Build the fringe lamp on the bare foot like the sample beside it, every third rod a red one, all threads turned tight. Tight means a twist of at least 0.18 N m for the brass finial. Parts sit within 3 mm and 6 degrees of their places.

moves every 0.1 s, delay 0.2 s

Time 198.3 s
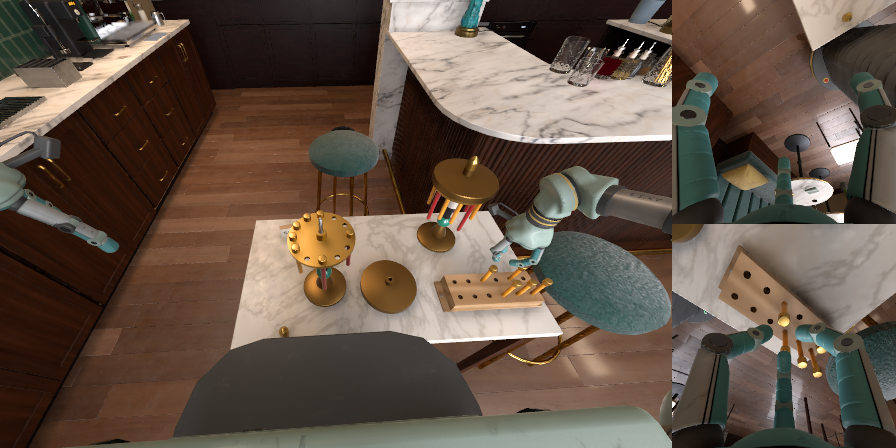C549 R615646344500600500598500522029t500477647i520511646m480511646e634557283 L396574302500600500600500507142t500582647i571459647m429459647e357534246

hold
hold
hold
hold
hold
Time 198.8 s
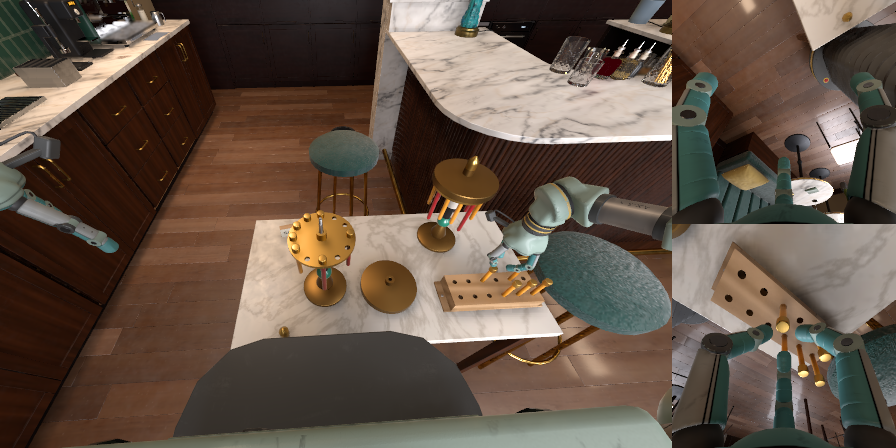C549 R615648344500600500598500522029t500477647i520511646m480511646e634558283 L396574302500600500600500507142t500582647i571459647m429459647e358534246

R499499500
R498499500
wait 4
R500507499
R500516498t500504500i497498500m503498500
R500524498t500505500
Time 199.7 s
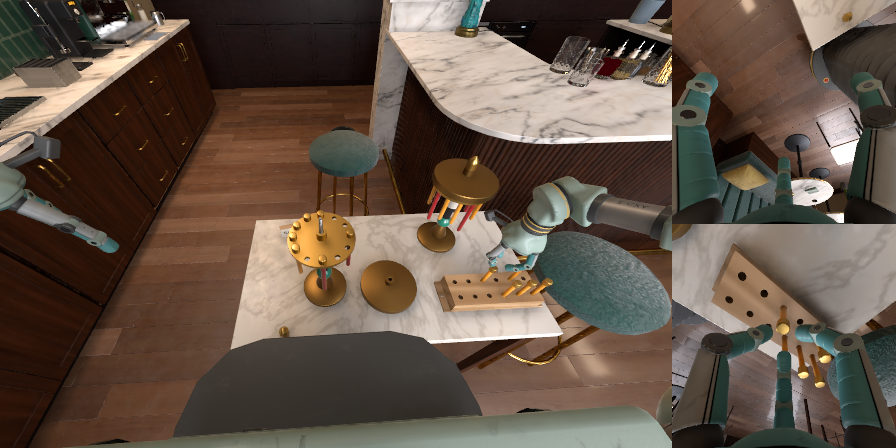C549 R615649344500600500598500522029t500477647i520511646m480511646e634558284 L396574302500600500600500507142t500582647i571459647m429459647e358534246

R500525498t500505500i496498500m503498500
R500518499t500505500i496498500m503498500
Rt500505500i496498500m503498500
Rt500505500i496498500m503498500
Rt500501500i499499500m501499500
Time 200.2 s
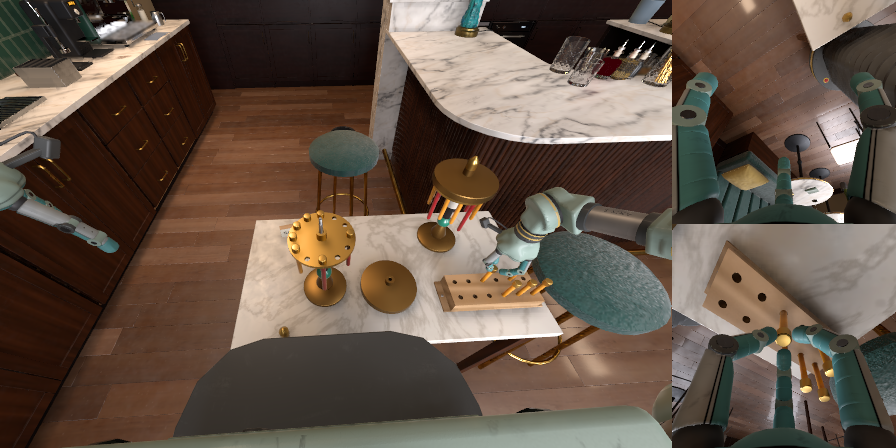C549 R615657344500600500598500522019t500484647i515509646m484509646e632562286 L396574302500600500600500507142t500582647i571459647m429459647e358534246

Rt500504498i495496497m506497497
Rt500509495i488493493m512493493
R500500499t500513493i484491490m516491491
hold
R500497499t500511494
R500485499i485492492
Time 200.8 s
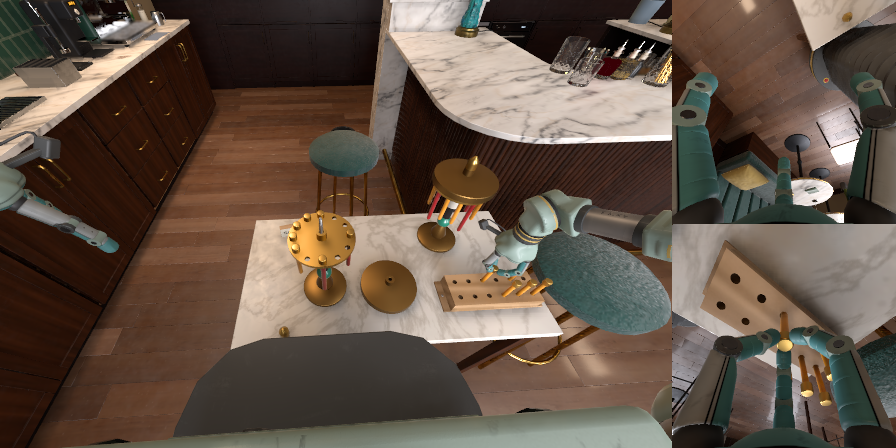C549 R615657344500600500598500522013t500487646i513508646m486508646e632562286 L396574302500600500600500507142t500582647i571459647m429459647e358534246

R500470499
R499451499
R496438498
R488430497e507471492
R478430496
